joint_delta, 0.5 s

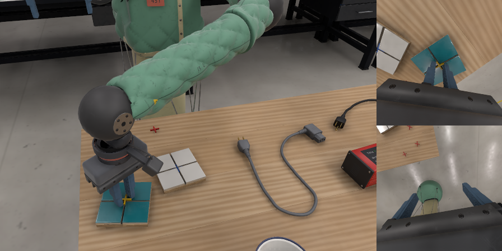R joints -15 125 34 126 -54 82 -132, 550 -331 295, 0 0 -100, 0 -100 0, 110. L joints 95 -6 -100 52 100 -84 88, 913 -256 31, 0 -1 -100, 51 -86 1, 19. Torso joints 541. Camera 1312 -229 521, -75 20 -63, 26 97 0

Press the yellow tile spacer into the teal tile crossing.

L498499500498499500499515
